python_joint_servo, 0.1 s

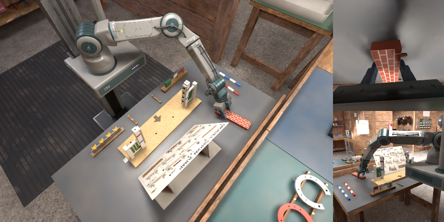R joints -53 81 -41 69 70 20 161, 710 334 781, 49 7 -87, -15 99 0, 49. Torso joints 610. Base. Camera 813 -242 1686, -36 34 -87, 73 69 -3
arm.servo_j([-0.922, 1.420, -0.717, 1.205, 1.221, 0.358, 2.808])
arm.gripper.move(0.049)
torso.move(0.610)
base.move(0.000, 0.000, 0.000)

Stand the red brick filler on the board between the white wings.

arm.servo_j([-0.937, 1.389, -0.725, 1.236, 1.209, 0.349, 2.789])
arm.gripper.move(0.039)
